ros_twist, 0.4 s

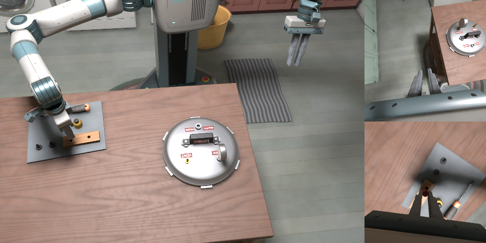R 544 -559 74, 1 0 -100, -93 -37 -1, 18. L 517 308 250, 34 -11 -93, -16 -99 6, 18. Base. Camera 1210 -301 1109, -52 14 -85, 22 97 3

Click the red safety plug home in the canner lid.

right_twist: {linear: {x: 0.027, y: 0.185, z: 0.049}, angular: {x: -0.08, y: -0.21, z: 0.60}}
right_gripper: {position: 0.000}
left_twist: {linear: {x: 0.000, y: 0.000, z: 0.000}, angular: {x: 0.00, y: 0.00, z: 0.00}}
left_gripper: {position: 0.018}
cmd_vel: {linear: {x: 0.000, y: 0.000}, angular: {z: 0.000}}
